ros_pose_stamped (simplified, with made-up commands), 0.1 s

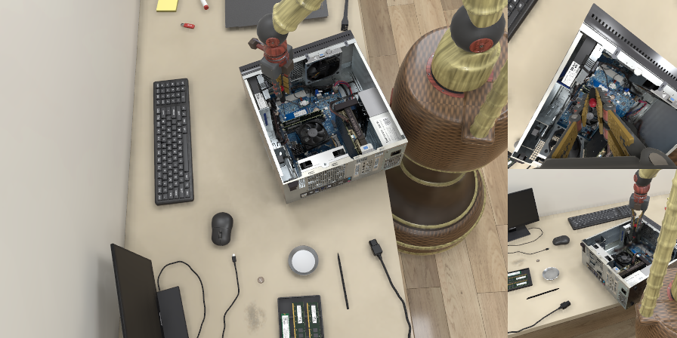R 534 105 196, -1 0 -100, -42 -91 0, 14. Camera 274 943 1541, 19 -38 -90, -97 -21 -12
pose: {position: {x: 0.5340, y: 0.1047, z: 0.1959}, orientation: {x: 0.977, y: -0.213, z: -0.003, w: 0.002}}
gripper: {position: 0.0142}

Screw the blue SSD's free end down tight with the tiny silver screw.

pose: {position: {x: 0.5334, y: 0.1047, z: 0.1959}, orientation: {x: 0.998, y: -0.062, z: -0.001, w: 0.002}}
gripper: {position: 0.0000}
